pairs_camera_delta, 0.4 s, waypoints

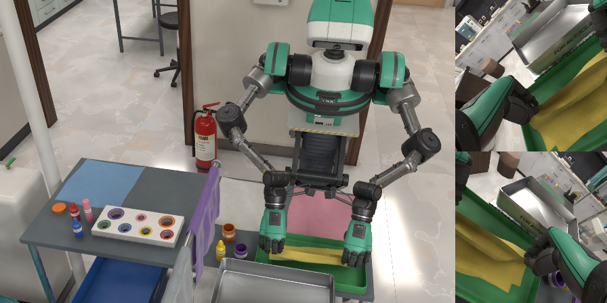R 152 300 1379, 3 81 59, -11 59 -80, 0, tips 15 35 123, 21 45 124, 5 42 123, -13 47 122, -28 49 109. L 350 326 1349, -4 80 60, 28 -56 78, 0, tips 17 -34 123, 21 -47 124, 5 -43 123, -13 -47 122, -28 -49 109. Base. Camera 1115, 1 -81 -59

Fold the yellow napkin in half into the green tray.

R: position x=-4 y=+27 z=+1 rotation rx=-0.3 ry=+0.0 rz=+0.1 thumb thumb_x=+6 thumb_y=+39 thumb_z=-22 index index_x=-3 index_y=-21 index_z=-12 middle middle_x=+0 middle_y=-7 middle_z=-5 ring ring_x=+0 ring_y=+1 ring_z=+0 little little_x=+1 little_y=+1 little_z=+0 | L: position x=-3 y=+27 z=+2 rotation rx=-0.2 ry=-0.1 rz=+0.0 thumb thumb_x=+5 thumb_y=-40 thumb_z=-22 index index_x=-4 index_y=+24 index_z=-13 middle middle_x=+1 middle_y=+8 middle_z=-5 ring ring_x=+0 ring_y=-1 ring_z=+0 little little_x=+0 little_y=+0 little_z=+0 | base forward=+0 left=+0 turn_left=+0.0
